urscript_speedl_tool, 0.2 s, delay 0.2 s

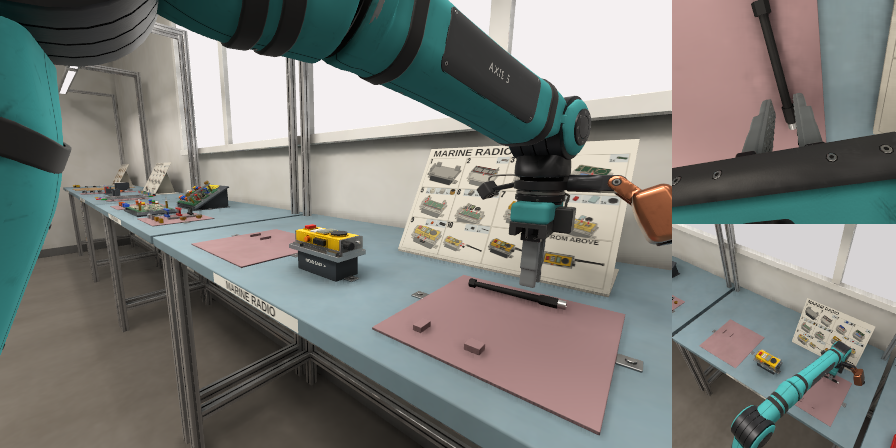R 308 174 468, 0 100 0, 70 0 72, 22. Camera 216, 0 18 98, 100 1 0

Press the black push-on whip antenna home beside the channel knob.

speedl(in_tool([-0.005, -0.001, 0.033, 0.00, 0.00, -0.03]), a=5)
rq_move(205)
